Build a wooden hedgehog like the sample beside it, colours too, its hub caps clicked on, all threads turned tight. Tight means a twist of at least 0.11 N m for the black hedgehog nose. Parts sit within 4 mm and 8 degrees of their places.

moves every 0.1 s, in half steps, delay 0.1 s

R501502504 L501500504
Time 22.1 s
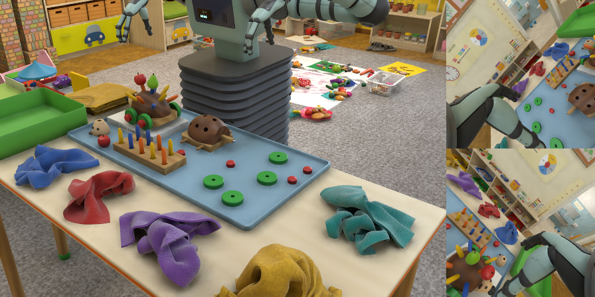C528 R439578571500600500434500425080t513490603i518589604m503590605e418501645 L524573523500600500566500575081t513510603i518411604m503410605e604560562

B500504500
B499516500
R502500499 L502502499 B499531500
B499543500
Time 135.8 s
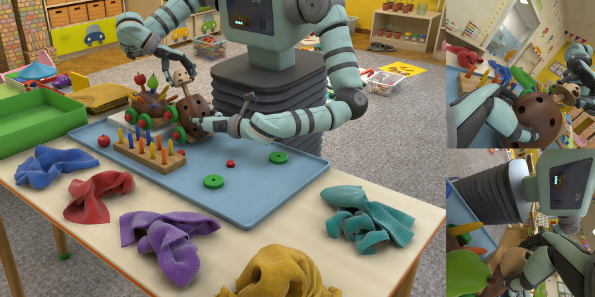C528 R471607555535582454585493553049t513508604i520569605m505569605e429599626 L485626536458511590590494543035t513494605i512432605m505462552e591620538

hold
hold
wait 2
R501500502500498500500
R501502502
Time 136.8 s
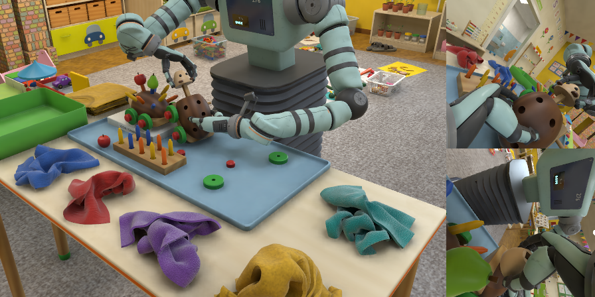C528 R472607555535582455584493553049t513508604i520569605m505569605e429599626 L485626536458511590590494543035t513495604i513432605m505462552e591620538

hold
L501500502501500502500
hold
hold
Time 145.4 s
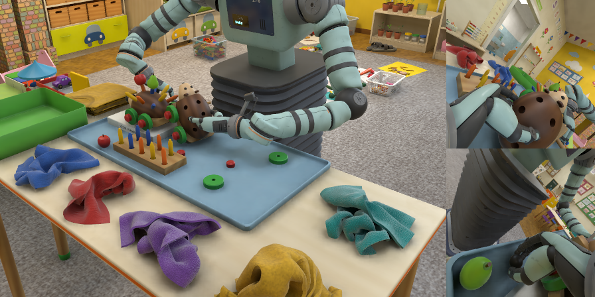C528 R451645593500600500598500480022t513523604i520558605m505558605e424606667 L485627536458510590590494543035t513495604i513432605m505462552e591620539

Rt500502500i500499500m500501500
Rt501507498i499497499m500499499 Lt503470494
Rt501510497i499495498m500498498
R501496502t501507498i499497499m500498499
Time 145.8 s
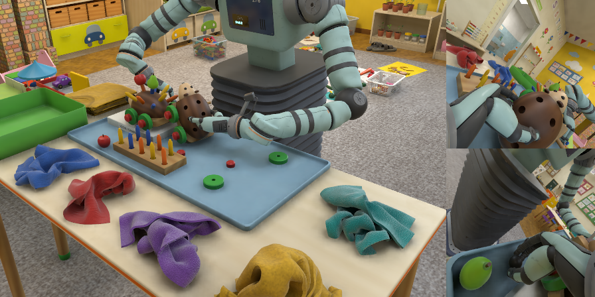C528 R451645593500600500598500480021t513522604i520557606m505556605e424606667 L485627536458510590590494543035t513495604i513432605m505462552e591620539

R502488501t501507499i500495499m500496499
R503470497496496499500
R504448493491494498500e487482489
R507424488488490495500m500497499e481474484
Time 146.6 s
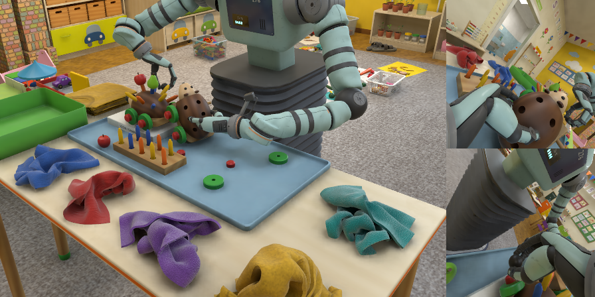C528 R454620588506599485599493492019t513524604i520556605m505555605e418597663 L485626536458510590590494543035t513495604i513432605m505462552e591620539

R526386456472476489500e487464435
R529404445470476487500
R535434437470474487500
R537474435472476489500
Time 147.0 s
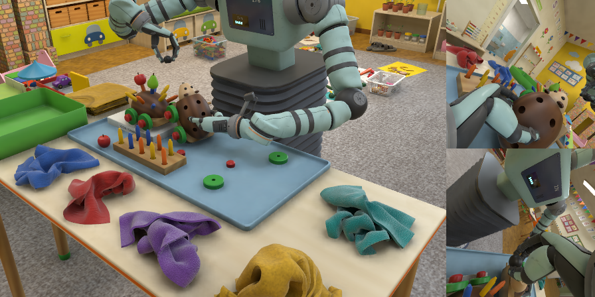C528 R459596578518593467598486513019t513524604i520556606m505555605e415590650 L485626536458510590590494543035t513495604i513432605m505462552e591620539

R537512435475480490500
R532538442477484492500
R528554456484490494500
R521550470491494496500
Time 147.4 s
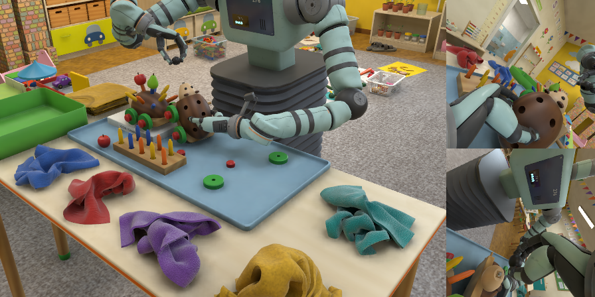C528 R467596563531584455593482531019t513524604i520556606m505555605e422596636 L485627536458510590590494543035t513495604i513432605m505462552e591620539

R514534484
R507518494
hold
hold
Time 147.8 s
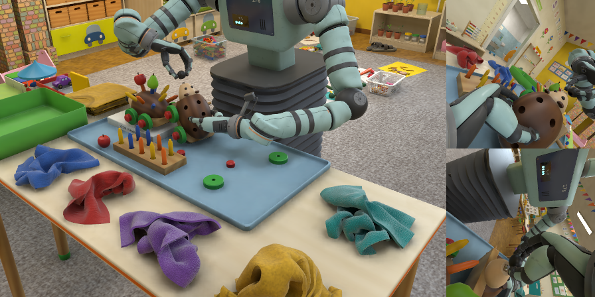C528 R470603558534581453592482535019t513524604i520556606m505555605e427602633 L485627536458510590590494543035t513495604i513432605m505462552e591620539

hold
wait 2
R501504498
R500506492501500502500
R502508491
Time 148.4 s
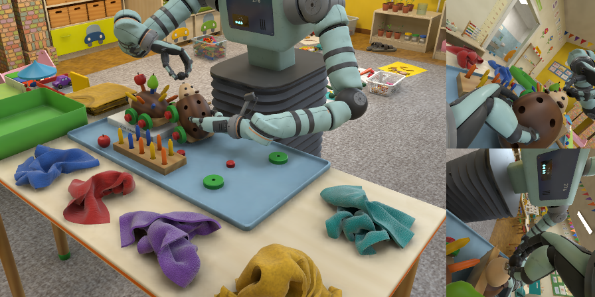C528 R470604557534581452592482535019t513524604i520556606m505555605e427602633 L485627536458510590590494543035t513495604i513432605m505462552e591620539

R505510495
R504510499
R502506499
R502504499
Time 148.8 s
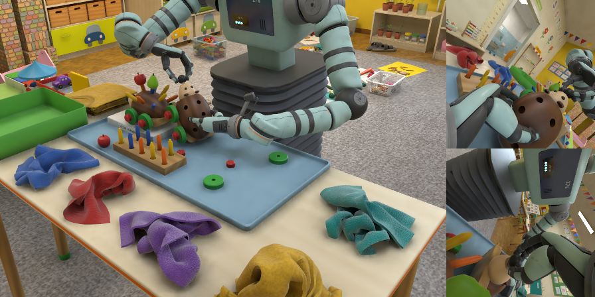C528 R471605556533582453592483535019t513524604i520556606m505555605e428602631 L485627536458510590590494543035t513495604i513432605m505462552e591620539

R502504501
R502504501
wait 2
R499496504
R496490509
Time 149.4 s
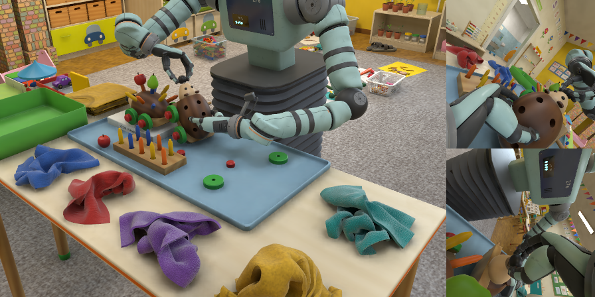C528 R471606555533582453592483535019t513524604i521556606m505555605e428602631 L485627536457510590590494543035t513495604i513432605m505462552e591620539

R496492509
hold
hold
Rt501510497i499492498m500496499
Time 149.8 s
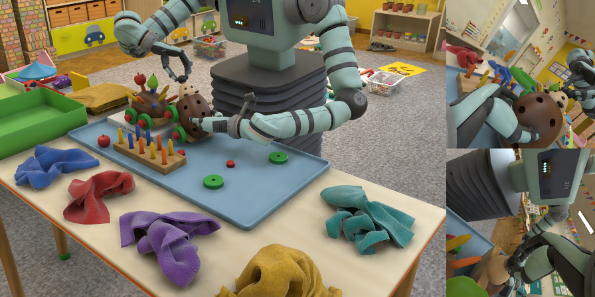C528 R470604556533582453592483534017t513525604i520556606m505555605e428602632 L485627536458510590590494543035t513495604i513432605m505462553e591620539

hold
R501500502
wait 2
R501502504498500501500
R501502504496502501500
hold
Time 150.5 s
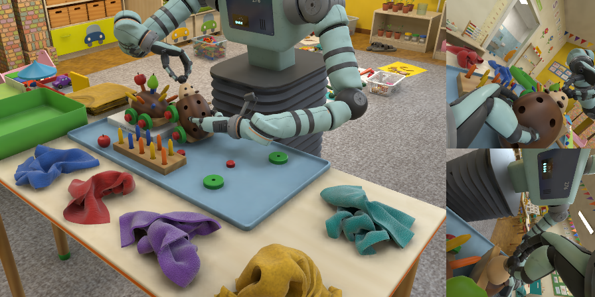C528 R470604556533581452592483535016t513526604i521555606m505554605e427602632 L485627536457510590590494543035t513495604i513432605m505462553e591620539

hold
R502502499
R502504499
hold
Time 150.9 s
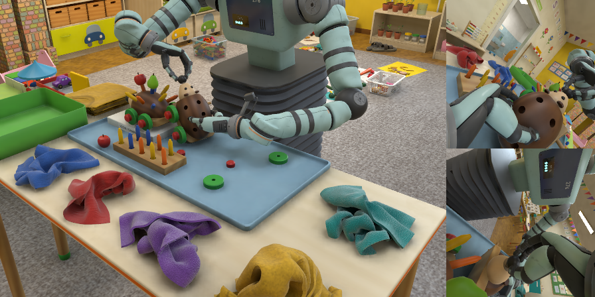C528 R470604556532581451593483534016t513526604i521555606m505554605e428602632 L485627536457510590590494543035t513495604i513432605m505462553e591620539

hold
hold
R501504502506512492500
R501504502512526484500e510522514
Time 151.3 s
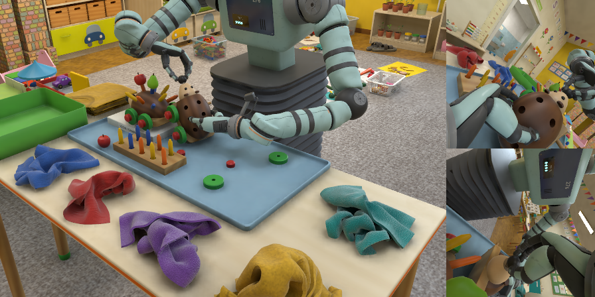C528 R470604556533581451593483534016t513526604i521555606m505554605e428602632 L485627536457510590590494543035t513495604i513432605m505462553e591620539

R501504502517540477500 Lt502470495
R501504502522552472500
R501504502524558467500
R501504502524558467500
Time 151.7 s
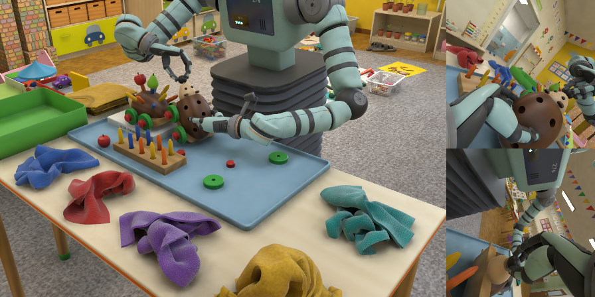C528 R470604556532582452594466504016t512526604i521555606m505555605e430609638 L485627536457510590590494543035t513495604i513432605m505462553e591620539

R501504502524558467500
R501504502524560465500e523536541
R502504501524560465500
R502504501524558467500
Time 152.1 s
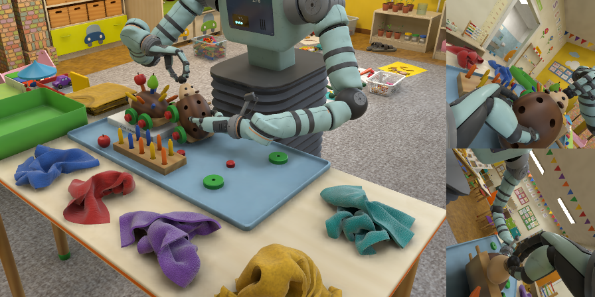C528 R470604556532582453574447458016t512526604i521555605m505555605e434616648 L485627536457510590590494543035t512495604i513432605m505462553e591620538

R501504502524558467500t503510497e527526526
R501504502524558467500
R502504501524560467500e539528508
R502504501524560467500
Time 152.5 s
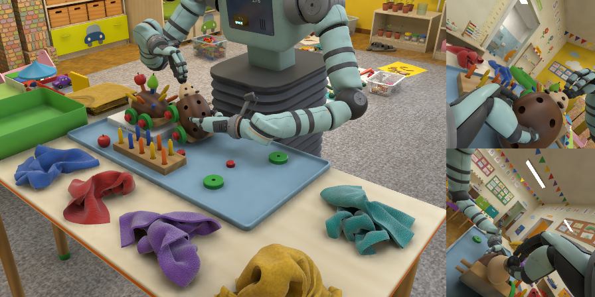C528 R470605557533583454533444424016t513525604i521555605m505554605e440622654 L485627536457510590590494543035t512495604i513433605m505462552e591620538

R502502501524558467500e550528485
R502502501524558467500
R502502501524558467500
R502504501524558467500
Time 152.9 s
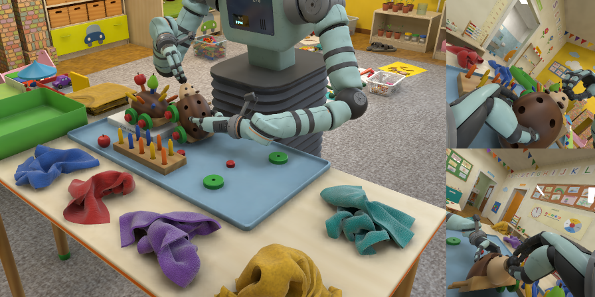C528 R470605557534582455483458411016t513525604i521554605m505554605e451628652 L485627536457510590590494543035t512495604i513433605m505462553e591620539

R502504501526560466500e532504450
R502502501526560466500e506490445
R502502501525558469500e499484440
R502502501525556469500e510484437
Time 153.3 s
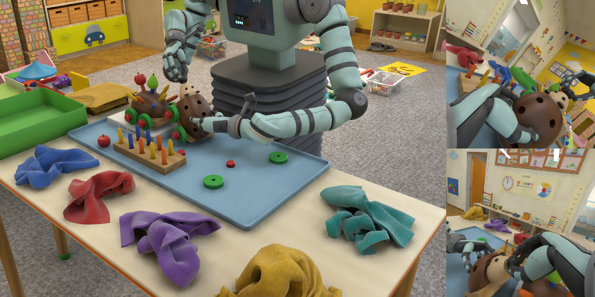C528 R471605557535582455438484423016t513525604i521554605m505554605e457629643 L485627536457510590590494543035t512495604i513433605m505462553e591620539

R502502501520546474500e523486444
R502502501514532482500e526492458
R502502501508518492500
R501502502
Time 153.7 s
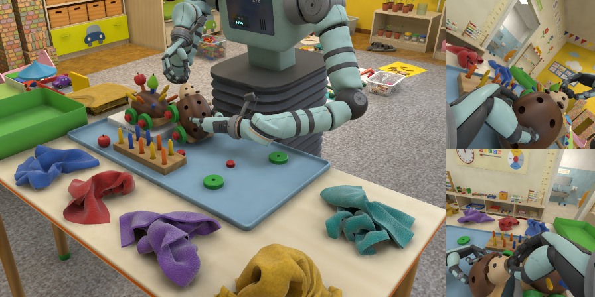C528 R471604557536581454415508448016t513525604i521554605m505554605e461627633 L485627536457510590590494543035t512495604i513433605m505462553e591620539

hold
hold
Rt501505499i499497499m500498499e483492498
R501502502498494501500t500501500i500499500m500499500e464488503
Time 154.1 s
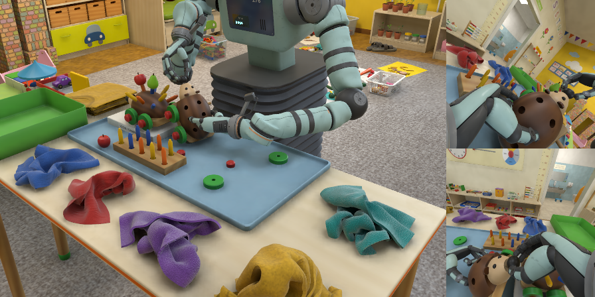C528 R471604557535582454414509451016t513525604i521554605m505554605e463627632 L485627536457510590590494543035t512495604i513433605m505462553e591620538

R500504500494478508500t500499500i500501500m500501500e429478521 Lt504470495
R500506500489458515500t500499500i500502500m500502500
R499506498486430524500t500498500i500502500m500503500
R499504498480408534500t500498500i500503500m500503500
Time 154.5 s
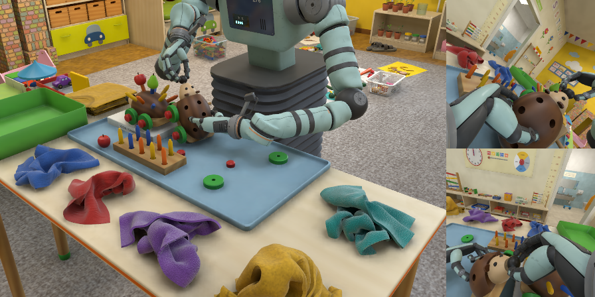C528 R471605557537582457423502437020t513523604i521556606m505555605e449623637 L485627536457510590590494543035t512495604i513433605m505462553e591620539

R499502498480398542500t500491500i500509500m500509500e428460542
R501500496481398546500t500491500i499508500m500508500
R505500495482402550500t500494500i499505500m500505500
R505500497481404553500e459450476
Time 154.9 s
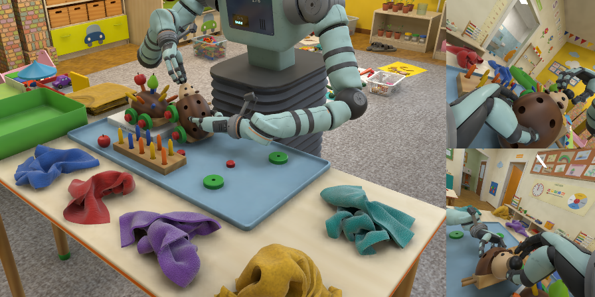C528 R471606556536590474487477403035t513516604i521564606m505563605e433615646 L485626536457510590590494543035t512495604i513433605m505462553e591620539

R506500500477406556500
R507500504471408555500e484468471
R506500507466410552500
R504502507464410551500e497480472
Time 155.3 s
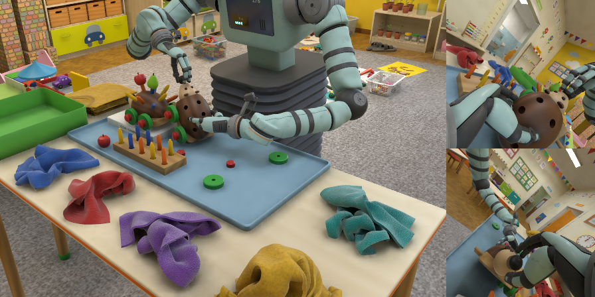C528 R471606555513596476562474426038t513514604i520565606m505565605e427606641 L485627536458510590590494543035t512495604i513433605m505462553e591620538

R502502506462410551500e498482469
R502504506462410553500
R502504506462410553500
R500502506464412551500e498476469
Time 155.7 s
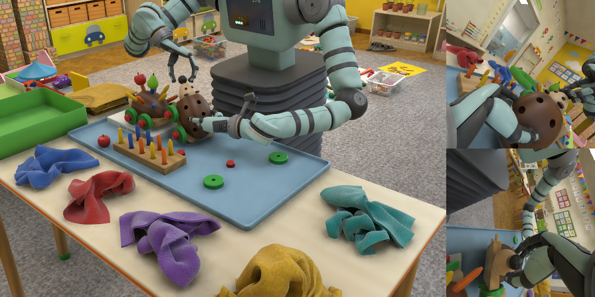C528 R471606556499588453599495490038t513514604i520565606m505565605e426602636 L485627536458510590590494543035t512495604i513433605m505462553e591620539

R500504506464412551500
R500504506464412551500
R497504505462412553500
R497504503462412553500e503488481
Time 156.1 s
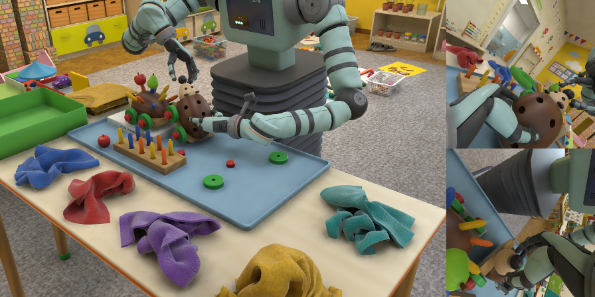C528 R472606556507573432579538549038t513514604i520565606m505565605e426598630 L485627536458510590590494543035t512495604i513433605m505462553e591620539

R497504503464410551500
R497504503464410551500
R496502501464412551500e511508493
R496500501462412551500
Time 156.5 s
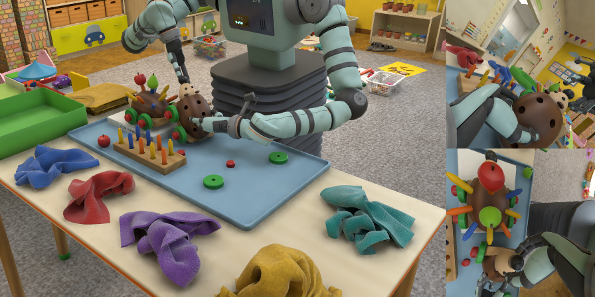C528 R471606556531560426514574565038t513514604i520565606m505565605e426597628 L485627536458510590590494543035t512495604i513433605m505462553e591620539

R496502499462412551500
R498502499464416551500e529540501
R498500501471432541500
R498500501479450530500
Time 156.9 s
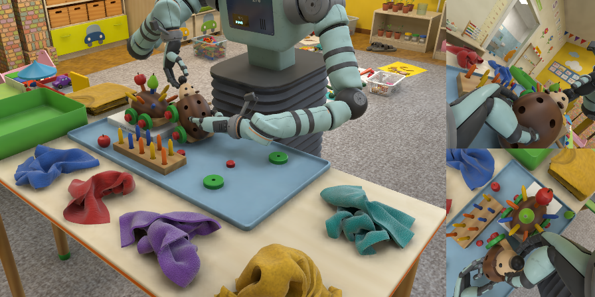C528 R471606556554557439448580529038t513514604i520565606m505565605e431604628 L485627536458510590590494543035t512495604i513433605m505462553e591620539

R500502500488474516500 Lt505470495
R501502502
R501502504500500500500
R501502504500500500500
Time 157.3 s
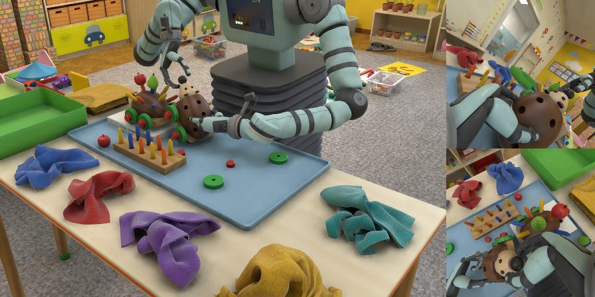C528 R471606556560560446433574508038t513514604i520565606m505565605e435609629 L485627536458510590590494543035t513495604i513433605m505462552e591620539

hold
R501500502
Rt500503500i500496500m500497500
R501502504499500498500t500509500i500491500m500491500
